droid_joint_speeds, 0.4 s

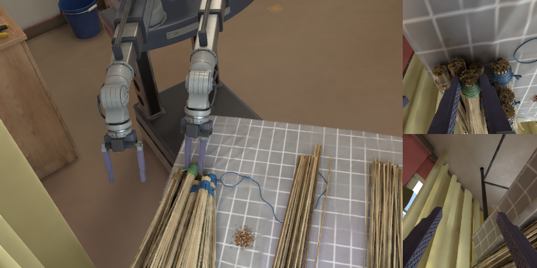R joints 33 72 86 0 -65 0, 602 -531 34, 35 -23 -91, 55 84 0, 80. L joints -38 141 169 6 -60 -13, 688 -359 44, 33 -38 -87, 75 66 0, 27. Torso joints 521. Camera 1368 -644 951, -62 29 -73, 52 85 -10

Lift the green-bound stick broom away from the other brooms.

[0.00, 0.000, 0.000, 0.00, 0.00, 0.00, 0.00, 0.01, -0.032, -0.032, 0.02, 0.04, -0.02, 1.00, 0.000]
